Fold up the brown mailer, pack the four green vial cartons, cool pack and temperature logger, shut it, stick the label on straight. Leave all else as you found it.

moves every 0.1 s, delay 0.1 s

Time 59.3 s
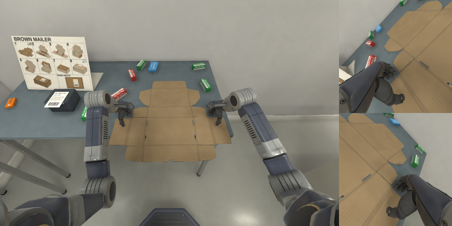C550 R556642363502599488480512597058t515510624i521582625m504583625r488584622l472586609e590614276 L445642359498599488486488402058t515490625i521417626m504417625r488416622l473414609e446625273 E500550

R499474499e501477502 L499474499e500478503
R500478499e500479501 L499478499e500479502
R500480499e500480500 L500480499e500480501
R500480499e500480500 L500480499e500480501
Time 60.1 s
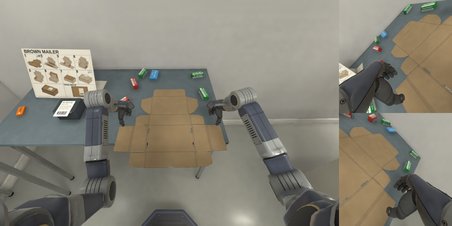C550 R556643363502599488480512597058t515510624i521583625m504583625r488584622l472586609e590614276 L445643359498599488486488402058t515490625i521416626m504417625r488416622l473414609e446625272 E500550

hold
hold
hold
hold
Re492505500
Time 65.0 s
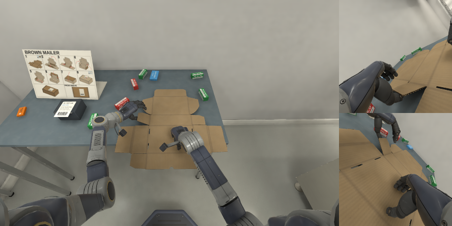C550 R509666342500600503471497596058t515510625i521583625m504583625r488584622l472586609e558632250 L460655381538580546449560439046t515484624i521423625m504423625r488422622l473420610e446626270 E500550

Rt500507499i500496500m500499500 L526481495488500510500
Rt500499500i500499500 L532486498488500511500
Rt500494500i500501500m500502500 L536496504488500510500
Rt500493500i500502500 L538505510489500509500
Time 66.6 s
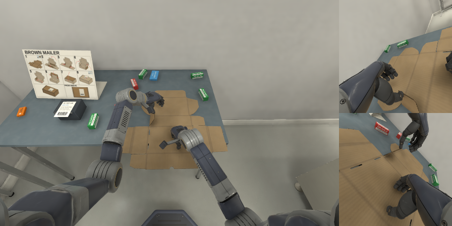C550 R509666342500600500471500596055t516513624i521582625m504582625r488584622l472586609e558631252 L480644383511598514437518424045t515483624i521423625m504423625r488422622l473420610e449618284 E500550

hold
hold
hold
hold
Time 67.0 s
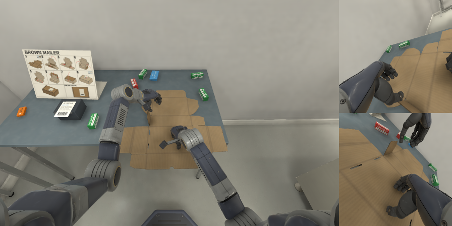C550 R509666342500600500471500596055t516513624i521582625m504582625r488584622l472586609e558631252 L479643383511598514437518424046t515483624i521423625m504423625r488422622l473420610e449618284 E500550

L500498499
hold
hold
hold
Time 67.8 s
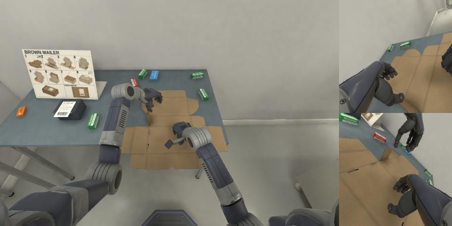C550 R512656344494599510464488593036t516524623i521573625m504575625r488579622l472580609e558632248 L481637377509599512443515419056t515488624i521417625m504417625r488417622l472415610e450619282 E500550

R540489530512491507500t499487502i500507501m500504501 L515519459496490502500
R541492532512492507500 L515520460497490502500
R541492531513492507500 L515520460497490502500
R541492530513492507500 L515520459496490501500
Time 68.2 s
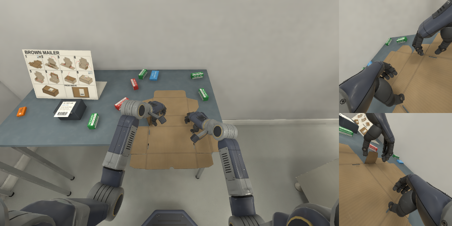C550 R529652359481595525455468584041t515520624i521575626m504577625r488578622l472580609e559632250 L488645360505600508456509410058t515489624i521417625m504417625r488416622l472414610e452627268 E500550

R541492530513492506500t500498500 L515521459496490502500
R541492530512491506500 L513523463496490502500
R540494531512491507500 L510531474496490502500
R537499530513492507500 L506537485497490502500
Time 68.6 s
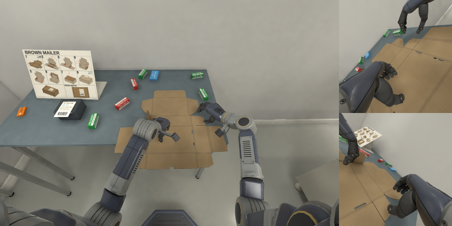C550 R548648375465585540449447568046t515517624i521577626m504577626r488578622l472580609e567628264 L494657343501600502473502404058t515489624i521417625m504417625r488416622l472414610e452631252 E500550

R523515523512492507500 L502528493498494501500
R508531515511493506500 L500514497
R499527507508495504500 L499505498504500500500
R498511501 L499502496511500500500
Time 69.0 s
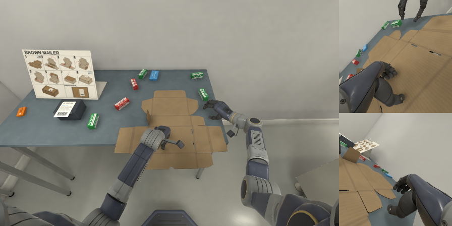C550 R554656383454575548449434555046t515517624i521577626m504578626r488578622l472580609e570623274 L495666341500600501478501402058t515489624i521417625m504417625r488416622l472414610e451631249 E500550

L499500494515500500500
L499501494516500500500
L499502495516500500500
R498501500 L499503496515500500500
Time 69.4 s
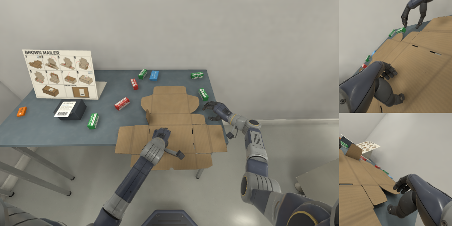C550 R554657383453574549449432553046t515517624i521577626m504578626r488578622l472580609e571622276 L495665340499597525478524406057t515489624i521417625m504417625r488416622l472414610e447632237 E500550

R490504502 L500502497511500500500t500501501
R480508504 L500501498
R476507504
R478502502e495502498 Lt501501500
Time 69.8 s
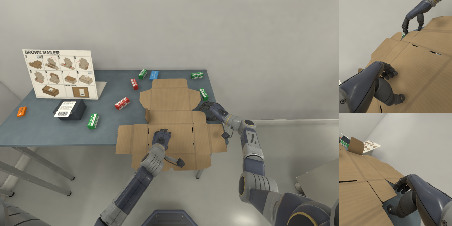C550 R547660385453574548449433553046t515517624i521577626m504578626r488578622l472580609e568622277 L495666340499594534478533408058t514490625i521417625m504417625r488416622l472414610e446631233 E500550

R485500499 L498501501495500500500
R492501497 L499500503487500500500
R495498496499500499500 L499499504483500500500t501501500
R497492496498500498500 L500500504483500500500
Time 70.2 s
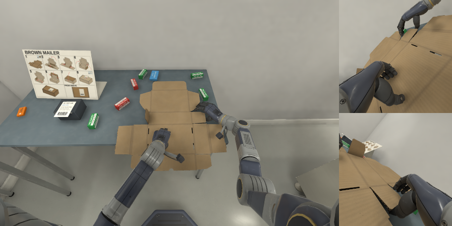C550 R543660385453574548448433553046t514516624i521577626m504578626r488578622l472580609e568623276 L495666341499598522478521405059t515491625i521417625m504417625r488416622l472414610e447632237 E500550

R497486496496500496500 L499501503485500500500
R494484496494500494500 L499503502488501499500
R489482494492500492500 L499503500492500499500t501499500
R483479492490500491500t501501501
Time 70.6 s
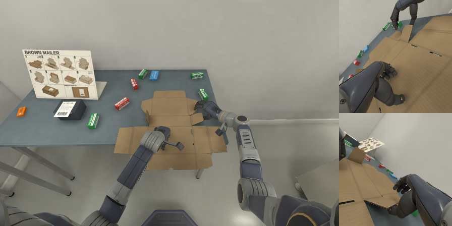C550 R541655383459581542444441558046t514516624i521577626m504578626r488578622l472580609e568624273 L495666341500600502477502403059t515491625i521417625m504417625r488416622l472414610e451632247 E500550

R476480493489500490500 L500503498499500501500
R468485497488501489500t502501500
R464494503489501489500
R462503508490500490500 Lt500499499
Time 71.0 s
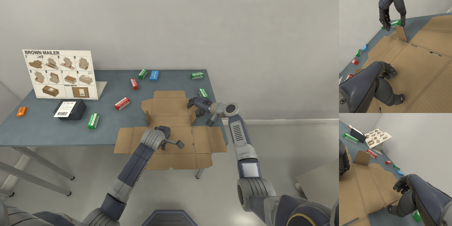C550 R530649380473592528436461566047t515516625i521577626m504578626r488578622l472580609e568624274 L495666341500600500478500403059t515490625i521416625m504416625r488416622l472414610e451632249 E500550

R465513510491500492500t501502500
R469521510492500493500
R476526508494500495500 Li501500500
R483527506496500497500 Lt500500501m500499501
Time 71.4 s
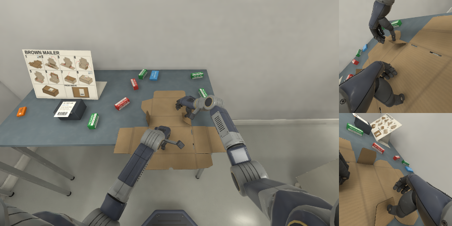C550 R515658384486598515432480570046t516516625i521577626m504578626r488578622l472580609e563618286 L495666341500600501478501403058t515489624i521416625m504417625r488416622l472414610e451631249 E500550

R491521503498500498500
R497511501
R503491498 Lt500501500
R509470495t499502499 Li499500500
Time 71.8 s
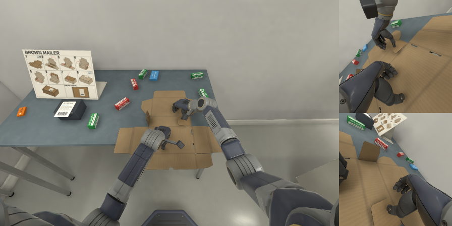C550 R513662385488598512431483571046t516516625i521577626m504578626r488578622l472580609e561616289 L495666341500600501478501403057t515488625i522416625m504416626r488416622l472414610e451632249 E500550

R517455494e515500497 Lt500502500
R524454494
R520467496t500499501 L499503498
R509485498t500499501
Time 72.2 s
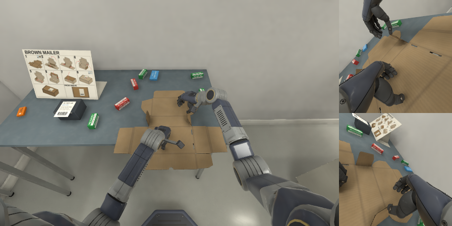C550 R521644383488598513431482570045t515517624i521577626m504578626r488578622l472580609e567616288 L495666341500600500478500403058t515489624i521416625m504417625r488416622l472414610e451631249 E500550

Lm500499500
hold
R500500499
hold
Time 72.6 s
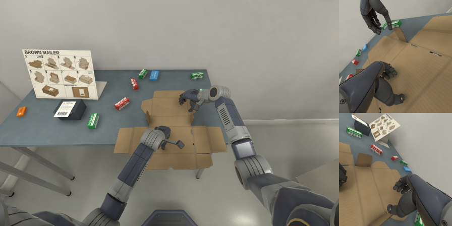C550 R522643383487598513431482570046t515517625i521577626m504578626r488578622l472580609e567616288 L495666341500600500478500403058t515490624i521416625m504417625r488416622l472414610e451631249 E500550

L499503498500500500500t499502500
R500499498
hold
hold
hold
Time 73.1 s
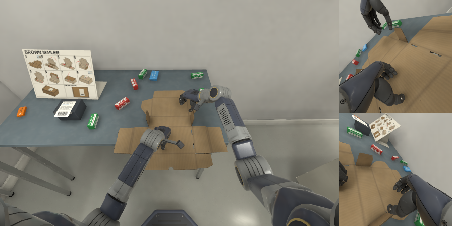C550 R522643383487598513431482570046t515517625i521577626m504578626r488578622l472580609e567616287 L495666341500600500478500403058t515490624i521416625m504417625r488416622l472414610e451631249 E500550

Li501501500
Re493501500 Lm500499501
hold
hold
hold
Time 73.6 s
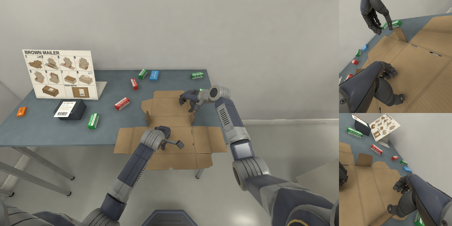C550 R522643383487598513431482570046t515517625i521577626m504578626r488578622l472580609e566616287 L495666341500600500478500403058t515490624i522417625m504416625r488416622l472414610e451632249 E500550

Li499500500
Re495501500
Re490502500
R499499499e489502500
R501496492501500501500t500494500i500506500m500506500r500506500l500506500e492506493 L499500499500504500500t499509500i500493500m500491500r500493500l500494498
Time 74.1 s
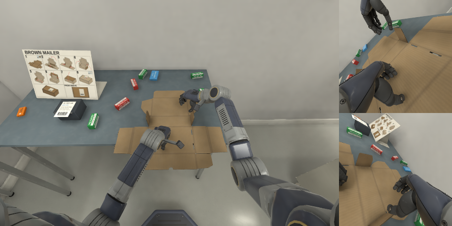C550 R522643383487598513431482571046t515517625i521577626m504578626r488578622l472580609e564617287 L495666341500600500478501403058t515490624i521417625m504417625r488416622l472414610e451631249 E500550

R505488473503498503500t500489500i500511500m500510500r500510500l501508500 L498491500500515500500t500519499i500484500m500481500r500486500l500487496
R509481457505496505500r500509500 L495484504500525500500t500523497i500479498m500477499r500481500l500484494
R510478452505496506500 L490484510500528500500t501514498i500485498m500483499l500488495
R509481451505496506500l500501500 L485491514500528500500t500505499i500493499m500494500r500492500
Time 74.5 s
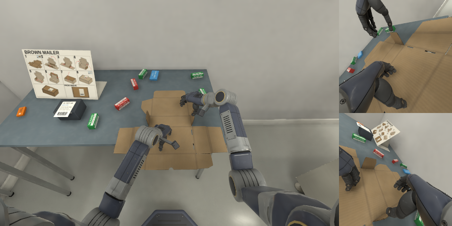C550 R524639373483597517430476568064t515508625i521586626m504586626r488587622l473587609e563623277 L494662342500600500458500409092t515508624i521401625m504399626r488402622l472401605e451631250 E500550

R505489450505496506500l500502500 L483496517500528500500r500496500
R501498449504496506500 L482499518500528500500m500502500
R498508448504495506500l500501500 L482500517501528500500
R496514449505495506500 L484503515501528499500
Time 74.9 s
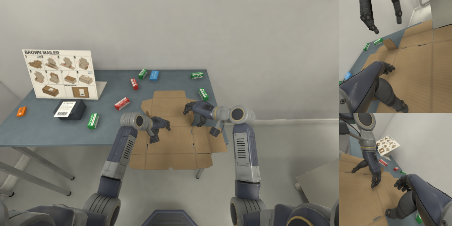C550 R527634352473593523430464562067t515506625i521588626m504587626r488588622l473590609e561630258 L487660349500600499424499435096t515513623i521394624m504393625r487393622l472396602e450629262 E500550

R495516449505496506500 L488510511500528500500
R495517449504496507500 L492512507500524500500
R495517449504495507500 L496507503500513500500
R496517450505495506500
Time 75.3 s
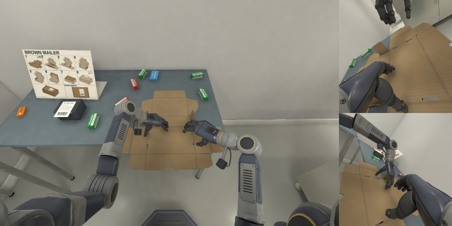C550 R525641327461588528430452553067t515506625i521588626m504587626r488588622l473590609e549630227 L482664355500600499404500472096t515513623i521394624m504394625r487393622l472396602e447623276 E500550

R496517449505496506500 L500499498501500500500
R494521454504496505500
R490532467503497504500 L500500499
R488542482
